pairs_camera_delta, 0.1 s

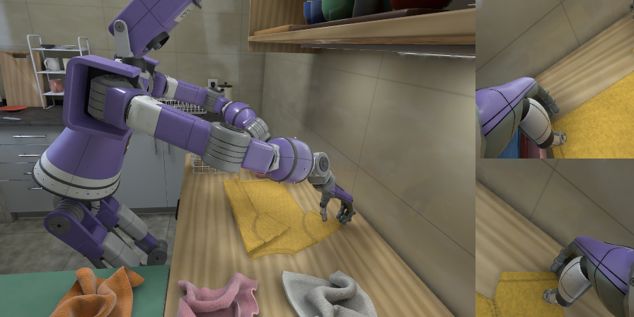R 303 187 878, -4 92 39, 98 -4 19, 35, tips 15 22 124, 21 72 125, 4 72 125, -12 72 122. L 168 71 1126, -4 92 38, -98 3 -19, 35, tips 15 -22 124, 21 -72 125, 4 -71 126, -12 -72 122. Base. Camera 528, 4 -92 -38

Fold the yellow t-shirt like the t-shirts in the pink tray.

R: position x=+0 y=+11 z=+3 rotation rx=-0.1 ry=+0.1 rz=+0.0 grip=+1 thumb thumb_x=+0 thumb_y=-1 thumb_z=+0 ring ring_x=+0 ring_y=-1 ring_z=+0 | L: position x=-1 y=+14 z=+6 rotation rx=+0.0 ry=+0.2 rz=-0.5 grip=-1 thumb thumb_x=-1 thumb_y=+1 thumb_z=+0 middle middle_x=+0 middle_y=-1 middle_z=-1 ring ring_x=+0 ring_y=+0 ring_z=+0
